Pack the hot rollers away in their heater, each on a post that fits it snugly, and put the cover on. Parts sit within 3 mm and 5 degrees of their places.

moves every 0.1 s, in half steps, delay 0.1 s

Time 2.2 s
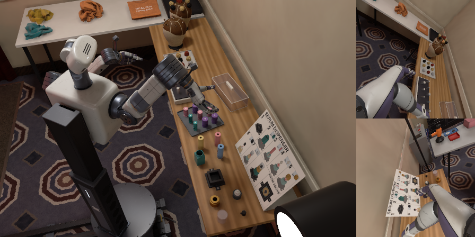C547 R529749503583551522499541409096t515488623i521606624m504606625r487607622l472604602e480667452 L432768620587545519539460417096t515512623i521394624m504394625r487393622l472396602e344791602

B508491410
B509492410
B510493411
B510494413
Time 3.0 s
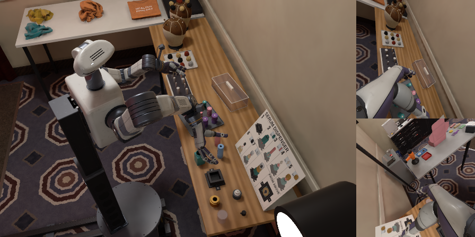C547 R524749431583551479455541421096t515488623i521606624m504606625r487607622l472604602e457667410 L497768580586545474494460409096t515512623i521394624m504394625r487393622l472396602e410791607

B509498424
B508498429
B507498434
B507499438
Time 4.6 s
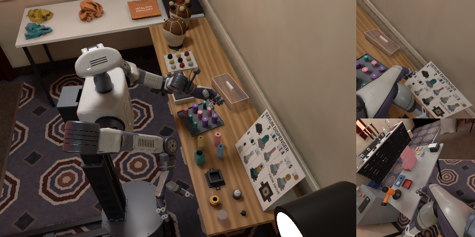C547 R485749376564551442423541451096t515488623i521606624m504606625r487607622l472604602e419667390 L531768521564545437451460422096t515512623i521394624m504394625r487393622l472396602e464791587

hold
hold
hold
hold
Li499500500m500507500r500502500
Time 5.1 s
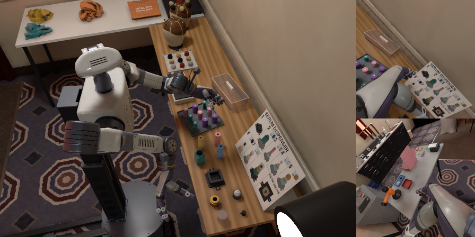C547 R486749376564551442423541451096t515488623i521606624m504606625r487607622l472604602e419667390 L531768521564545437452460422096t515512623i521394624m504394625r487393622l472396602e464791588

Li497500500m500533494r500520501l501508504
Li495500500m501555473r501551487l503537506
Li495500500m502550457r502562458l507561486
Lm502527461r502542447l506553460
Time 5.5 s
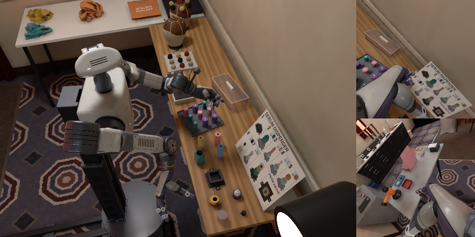C547 R486749376564551442423541451096t515488623i521606624m504606625r487607622l472604602e419667390 L531768521564545437452460422075t515512623i516395624m505448600r488446607l475435607e464791588

Lr502515463l505526456
Lm500502493r501501486l500504474
Lm500501494l500500492
Lr500500498
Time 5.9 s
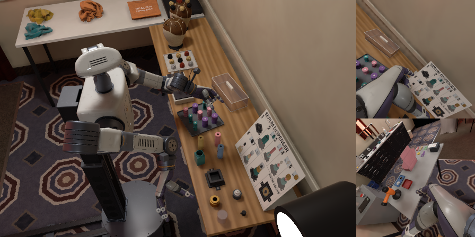C547 R486749376564551442423541451096t515488623i521606624m504606625r487607622l472604602e419667390 L531768521564545437452460422072t515512623i515395624m506456577r490460570l479461564e464791588

Lm500500497r500500496l500500496
Ll500499497
Lt500497501i500506501l500499497
L503510504496500499500t500488502i500517502
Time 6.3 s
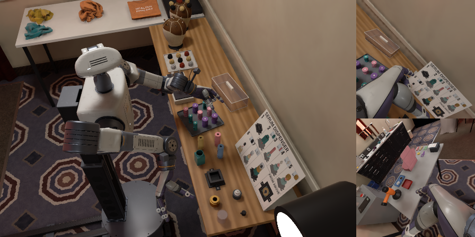C547 R486749376564551442423541451096t515488623i521606624m504606625r487607622l472604602e419667390 L531768521564545437452460422070t515512623i515396624m506456574r490460566l478461560e464791587

L505526507489500495500t500489501i500516501
L508548525487494492500t500488500i500513500
L506566544486488488500t500491500i500512500
L499578563490484487500t500489500i500512500e403530554
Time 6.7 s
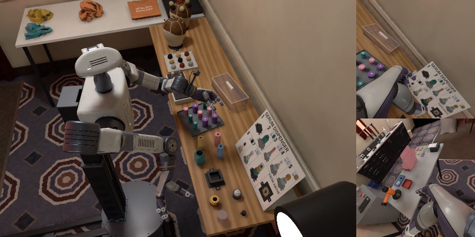C547 R486749376564551442423541451096t515488623i521606624m504606625r487607622l472604602e419667390 L533775525568536436452456424046t515497624i515416625m506456574r490460566l478461560e454797592

L490584574495482491500t500488500i500505500e401520558
L483580579503480494500t500490500i500504500e408510553
L477578578508480497500t500501500i500503500e413506544
L468574577512480498500t500492499i501514498m500500498r500499499l500500499e416506534
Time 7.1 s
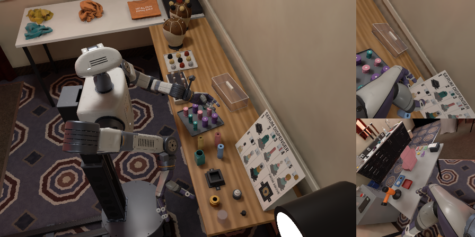C547 R486749376564551442423541451096t515488623i521606624m504606625r487607622l472604602e419667390 L530791540577533445460459418031t515486625i515424625m506456574r490460566l478461560e435800603

L462572578514482502500t500497500i500501500m501500500r500499500l501500500e410512521
L456570577519482503500t500496500m500500501
L452566575519484505500t500499500m500500501r500500501e410506508
L446564574521484507500e413498512
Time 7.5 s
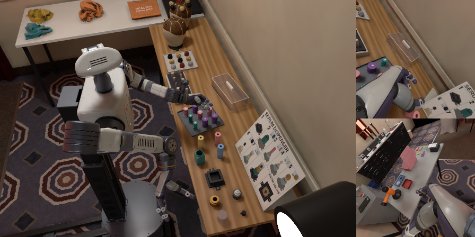C547 R486749376564551442423541451096t515488623i521606624m504606625r487607622l472604602e419667390 L522805556582540459470468410027t515482625i515425625m506457574r490460566l479461560e417801607

L441560573523484507500e422486519
L435552572525486509500e434470533
L429546572526488511500e439462539
L427538569526490513500e438464531
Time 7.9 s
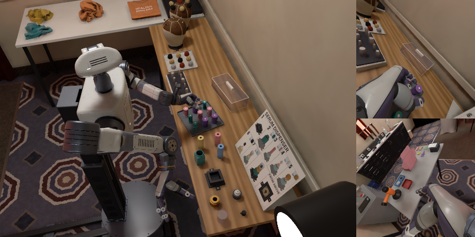C547 R486749376564551442423541451096t515488623i521606624m504606625r487607622l472604602e419667390 L509816571582550474480482404026t515481624i515425625m506457574r490460566l479461560e402796612

L426536565526490515500e431472514
L434538552524492513500
L445540540520496511500
L463536527513498508500
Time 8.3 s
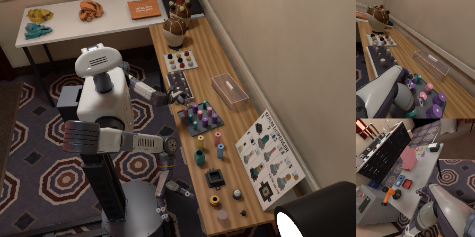C547 R485749376564551442423541451096t515488623i521606624m504606625r487607622l472604602e419667390 L496824582579560487486496401026t515481624i515425625m506457574r490460566l479461560e391790615

L476530519509498505500
L489518510505498503500
L494508503
hold
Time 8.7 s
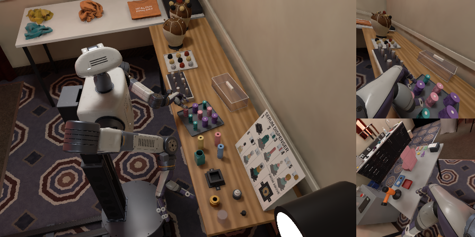C547 R486749376564551442423541451096t515488623i521606624m504606625r487607622l472604602e419667390 L492829585577563490487500401026t515481624i515425625m506457574r490460566l479461560e388789615

hold
hold
L495516507e483504492
L488534514e467508482
L484552514e462514471
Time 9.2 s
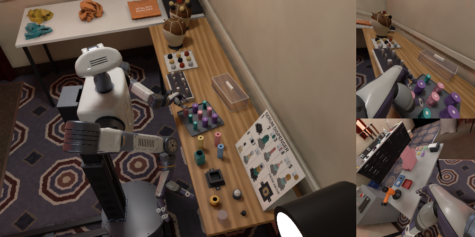C547 R486749376564551442423541451096t515488623i521606624m504606625r487607622l472604602e419667390 L491832586577563490487500401026t515481624i515425625m506457574r490460566l479461560e385790614

L489556510t500494500i500506500e462524461
L495552505t500498500i500502500
L498540500t500493499i500506499m500500499r500500499l500500499
L500520500t500496500i500505500m500500501r499500500l499500500
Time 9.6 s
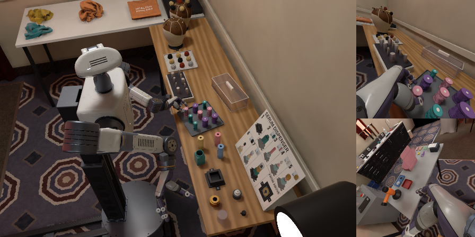C547 R486749376564551442423541451096t515488623i521606624m504606625r487607622l472604602e419667390 L490841587577563490487500401020t515478624i515428625m506457574r490460566l479461560e380794608

Li500504500m500500501
L500502500t500498500i500503500m500500501r500500501
Ll501500500
Lt500493498i501507498m500500498r500500498l501500498
Lt500488497i501513497m500500497r500500497
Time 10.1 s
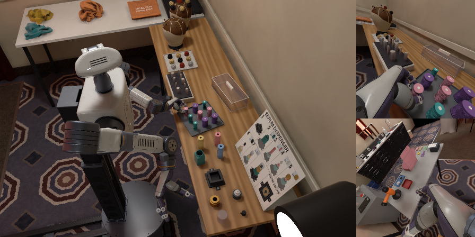C547 R486749376564551442423541451096t515488623i521606624m504606625r487607622l472604602e419667390 L490842587577563490487500401016t516475624i515431625m506457575r490460566l479461560e380794607

Lt500487497m500500497r500500497l501500497
L500490502500498498500i501513497m500500497r500500497
L500472502t501487497m500500497r500500497l501500498
L500450512500496500500m500500497r500500497l500500498
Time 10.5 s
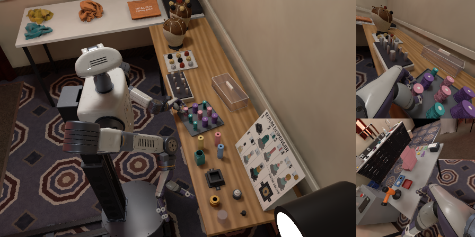C547 R486749376564551442423541451096t515488623i521606624m504606625r487607622l472604602e419667390 L490841588577563490488500401014t515474624i515433625m506457571r490460562l479461557e380794607

L496432529500494500500m500500497r500500497l500500498e500468530
L493424549500492500500e488460530
L492428572500492500500m500500497r500499497l500499498e476452528
L490436590500490500500e462456517
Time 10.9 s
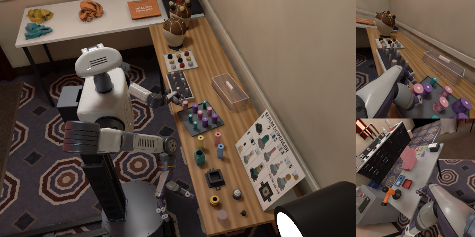C547 R486749376564551442423541451096t515488623i521606624m504606625r487607622l472604602e419667390 L489828594578563493492500400014t515474624i515433625m507457567r490460559l479461554e378787613

L490448600502490500500m500500497l500499498e460456514
L488460605502490500500e458466502
L489468609500490500500m500499498r500499499l500499498e458476492
L487476611500488500500e461494479
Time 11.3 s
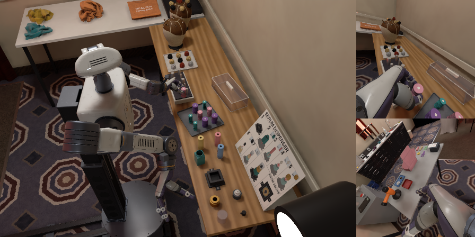C547 R486749376564551442423541451096t515488623i521606624m504606625r487607622l472604602e419667390 L486819614578563498498500400014t515474624i515433625m507457564r490459557l478459552e370779614

L487482613500488500500
L487486613502488498500m500499499r499499499
L490490615502488498500e491498495
L488496615500488500500e497502496
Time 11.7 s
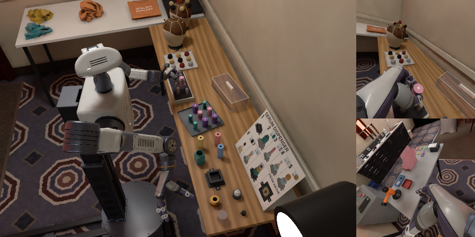C547 R486749376564551442423541451096t515488623i521606624m504606625r487607622l472604602e419667390 L484815637578562504505500400014t515474624i515433625m507455563r490458556l478459551e365777612

L487498611500488500500e503492508
L487502609500490500500e509482519
L489506607500490500500e513482522
L489508596500490500500e517488520
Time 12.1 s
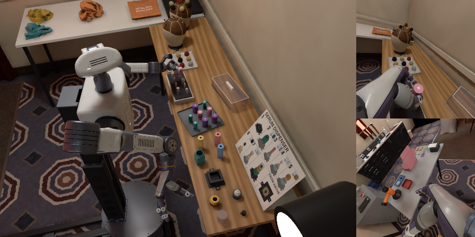C547 R486749376564551442423541451096t515488623i521606624m504606625r487607622l472604602e419667390 L481815659578562509512499401015t515474624i515433625m507455562r490458556l478458551e367775615

L491510582502492500500e518492516
L492514562502492500500e516498510
L496514541e513502506
L497510523500496500500
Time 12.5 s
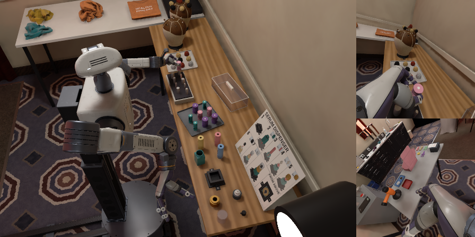C547 R486749376564551442423541451096t515488623i521606624m504606625r487607622l472604602e419667390 L479817674577562514518500402015t515474624i515433625m507455562r490458556l478458551e370774618

L499506510
hold
hold
hold
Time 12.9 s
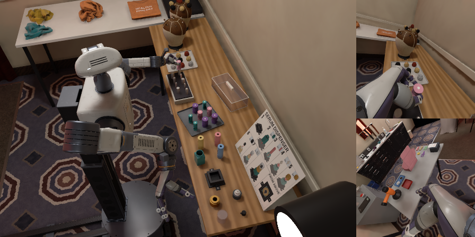C547 R486749376564551442423541451096t515488623i521606624m504606625r487607622l472604602e419667390 L479819677577562515519500402015t515474624i515433625m507455562r490458556l478458551e370774618

L500504498
L500508498
L500516500
L500520500
L500530500t500487497r500499500
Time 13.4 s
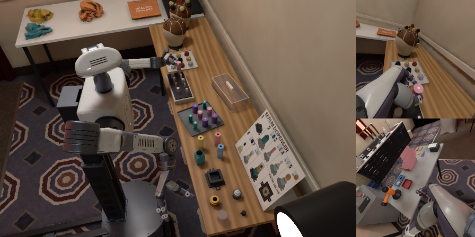C547 R486749376564551442423541451096t515488623i521606624m504606625r487607622l472604602e419667390 L479821676577562515519500402015t515474624i515433625m507455562r490458556l478458551e371776617

L500538500
L500542500e509524489
L500542500e509522491
L500534500e507516493
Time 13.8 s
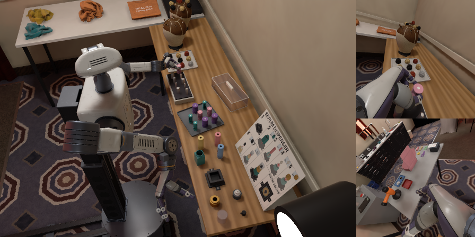C547 R486749376564551442423541451096t515488623i521606624m504606625r487607622l472604602e419667390 L479829676577562515519500402015t515474624i515433625m507455562r490457556l478458551e373781615

L500524500
hold
L498504500
hold
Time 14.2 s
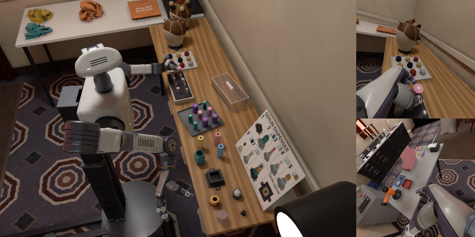C547 R486749376564551442423541451096t515488623i521606624m504606625r487607622l472604602e419667390 L479832676577562515519500402014t515474624i515433625m507455562r490457556l478458551e373782614

hold
Lt500490498i502510498
Lt500497499i501503499
Lt500501500i500499500
Lt500503500i500497500
Lt499504500i499496500
hold
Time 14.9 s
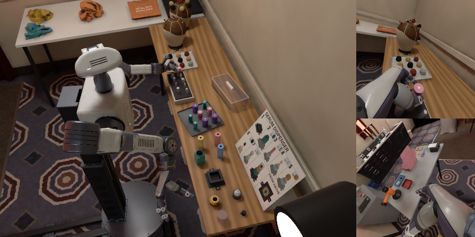C547 R486749376564551442423541451096t515488623i521606624m504606625r487607622l472604602e419667390 L479832676577562515519500402019t515477624i515430625m507455562r490457556l478458551e373782614

Li500498500m500501503r500501502l500501501
Lt500501500i500499500m500501506r500500504l501502505
Lr500501504l500501504
L500498500i500499500m500500506r500503504l501502504
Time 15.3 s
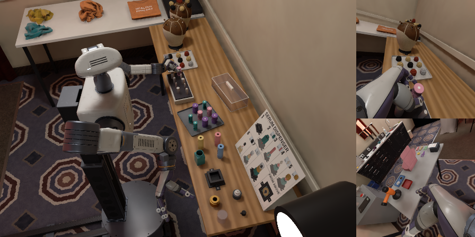C547 R486749376564551442423541451096t515488623i521606624m504606625r487607622l472604602e419667390 L479832676577562515519500402022t515479624i515428625m507456567r490458560l478460554e373782614

L500494500m500500506r500502504l501501504
L500480500500502502500m500500502r500501505l501500504
L501466496500504502500m500500502
L506460473500508502500m500500502
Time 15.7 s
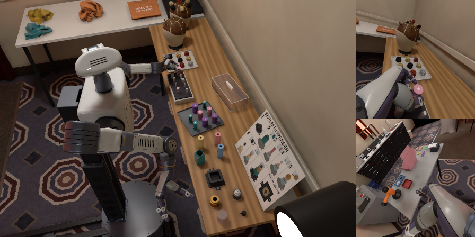C547 R486749376564551442423541451096t515488623i521606624m504606625r487607622l472604602e419667390 L479829676576563514518500402022t515479624i515427625m507456572r490460565l479461559e372780615

L510466444500508502500t500499500i500501500r500500501l500500501e482480502
L514482413501510504500t500500501e483494492
L516494397501512504500e486508486
L519504390501514504500e489516481
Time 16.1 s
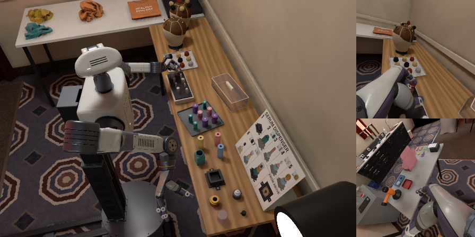C547 R486749376564551442423541451096t515488623i521606624m504606625r487607622l472604602e419667390 L482825661576565509511501401022t515479625i515428625m507456574r490460566l479461560e369778614

L519504390499514504500e494518483
L519508388499514504500t500500499e498518484
L519508388499516504500e500520486
L519508390501516504500e504520487
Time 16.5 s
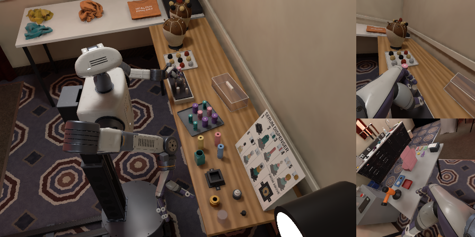C547 R486749376564551442423541451096t515488623i521606624m504606625r487607622l472604602e419667390 L485826639574567502502501400021t515478624i515428625m507456574r490460566l479461560e368782611

L519510390501516504500e509522489
L519510388501516504500e514524488
L519512390499516504500e516528486
L519512390499516504500e520532483
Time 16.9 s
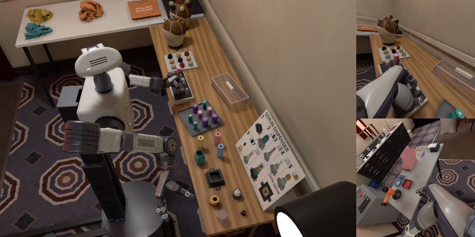C547 R486749376564551442423541451096t515488623i521606624m504606625r487607622l472604602e419667390 L489828617572569494491501400022t515479624i515428625m507456574r490460566l479461560e371787608

L519514390499516504500e523538479
L519514388501516504500e527542474
L519514390501516504500e530546470
L517516393501514504500e532546465
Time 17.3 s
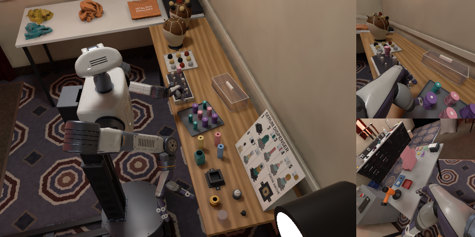C547 R486749376564551442423541451096t515488623i521606624m504606625r487607622l472604602e419667390 L493831595569571487481501402022t515479624i515428625m507456574r490460566l479461560e376796603

L516516401499512504500
L514516415499512504500
L512516430499512504500
L507516451500510502500e516516482
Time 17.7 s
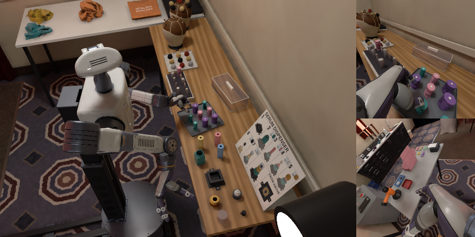C547 R486749376564551442423541451096t515488623i521606624m504606625r487607622l472604602e419667390 L496834577566573481473500404022t515479624i515428625m507456574r490460566l479461560e382804595

L505514467500508502500e511508492
L502510484e506502497
Le502502500
hold
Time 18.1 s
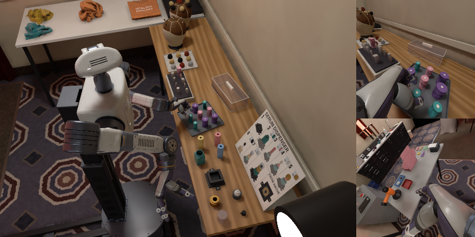C547 R486749376564551442423541451096t515488623i521606624m504606625r487607622l472604602e419667390 L497836572565573479470500405022t515479624i515428625m507456574r490460566l479461560e383805594

hold
hold
L500508500
L500518500500500498500
L498526500
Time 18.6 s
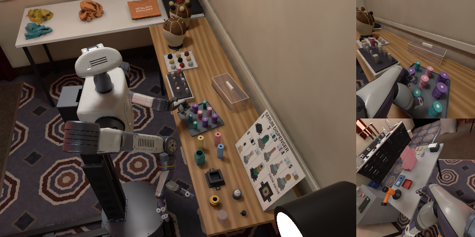C547 R486749376564551442423541451096t515488623i521606624m504606625r487607622l472604602e419667390 L497837572565573479470500405022t515479624i515428625m507456574r490460566l479461560e383805594

L498528500t500495500i500505500
L500526500t500489500i501511500
L500520500t500494500i500506500
L500512500t500496499i500504499r500500499l500500499
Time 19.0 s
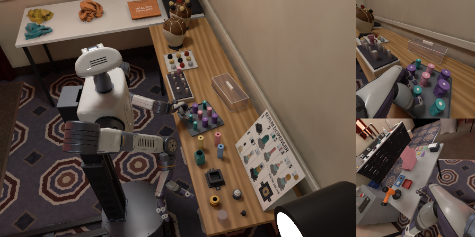C547 R486749376564551442423541451096t515488623i521606624m504606625r487607622l472604602e419667390 L497842572565573479470500405012t515472624i515435625m507456574r490460566l479461560e382806592

Lt500492498i501508498m500500497r500500497l500500497
Lt501487496i502513496l501500497
Lt501488497m500500497r500500497
Lt501487497m500500497r500500497l501499498
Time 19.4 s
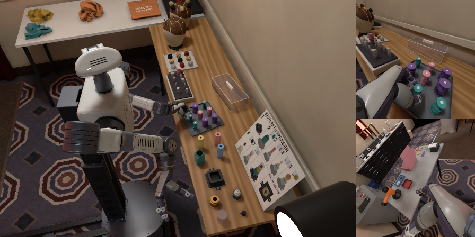C547 R486749376564551442423541451096t515488623i521606624m504606625r487607622l472604602e419667390 L497843572565573479470500405009t515471624i516436625m507456571r490460563l479461557e382806592

Lm500500497l501499498
Lm500500497r500500497l500500498
L500490502500498500500i502512497m500500497l500500498
L499474506500492500500m500500497r500499497l500500498e504500501
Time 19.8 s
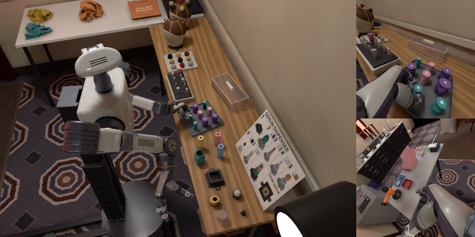C547 R486749376564551442423541451096t515488623i521606624m504606625r487607622l472604602e419667390 L497843572565573479470500405009t515470624i516436625m507456568r490460560l479460554e382806592

L497454519500488500500
L495438539500484500500m500500497r500499498l500499498
L493434564500482500500
L487438583500478500500e496480531
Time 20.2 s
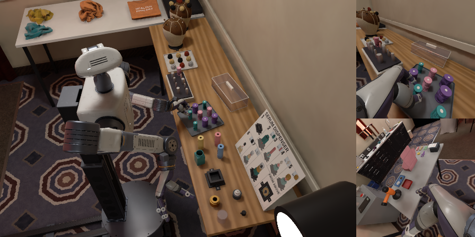C547 R486749376564551442423541451096t515488623i521606624m504606625r487607622l472604602e419667390 L496833578567573485478500402009t515470624i516436625m507456564r490459558l478459552e382805594

L485446595500476500500m500499499r500499499l500499499e495476535
L486454603500474500500e494476531
L487462607500472500500e493480523
L485468607502472500500i501513496r499499499e495482519
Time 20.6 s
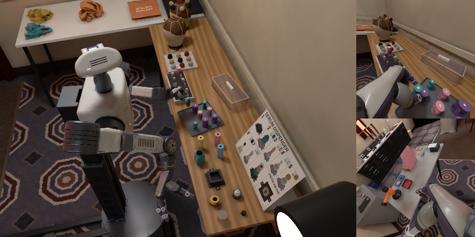C547 R486749376564551442423541451096t515488623i521606624m504606625r487607622l472604602e419667390 L493823597568573496494499400010t515470624i516436625m507455563r490458556l478458551e380800600

L483472607502470500500e498486516
L483476609500470502500e502490516
L485480609500470502500e506492513
L485482611500470500500e510494513
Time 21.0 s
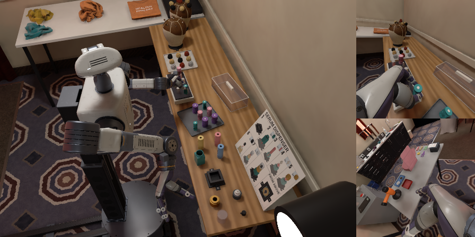C547 R486749376564551442423541451096t515488623i521606624m504606625r487607622l472604602e419667390 L489818619567573509514500401010t515470624i515436625m507455563r490457556l478458551e380797603

L485486609502470500500e512494512
L485490611502470500500e514494514
L485494609500472500500e516494516
L485498607500474500500e518496516
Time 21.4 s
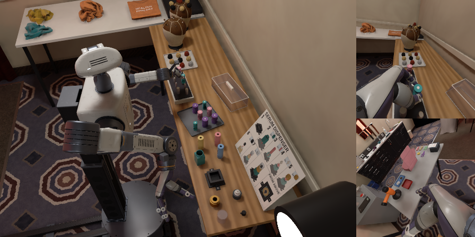C547 R486749376564551442423541451096t515488623i521606624m504606625r487607622l472604602e419667390 L486815642564573523533500406010t515470624i515436625m507455563r490457556l478458551e382796606

L487504595500478500500e520498513
L489510582502478500500e521500509
L492514560502482500500
L495518537500484502500
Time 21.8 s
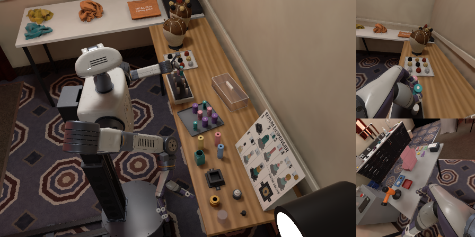C547 R486749376564551442423541451096t515488623i521606624m504606625r487607622l472604602e419667390 L483816660560573532547500412010t515470624i515436625m507455563r490457556l478458551e386796608

L499516518500490502500
L499510506500494500500
hold
hold
